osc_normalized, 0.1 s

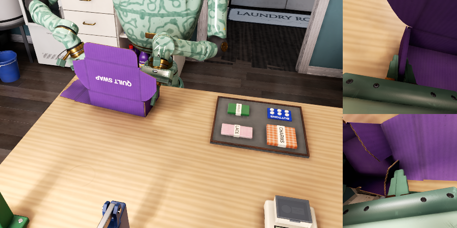R 421 -154 914, 6 45 -89, -15 -88 -45, 0. L 500 79 908, 65 -9 -76, -14 -99 -1, 9. Base. Camera 1378 324 1588, -76 -15 -63, -20 98 1

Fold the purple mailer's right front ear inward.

[0.031, 0.076, 0.001, -0.041, 0.029, 0.007, 1.00, 0.000, 0.000, 0.000, 0.000, 0.000, 0.000, 0.88, 0.000, 0.000, 0.000]
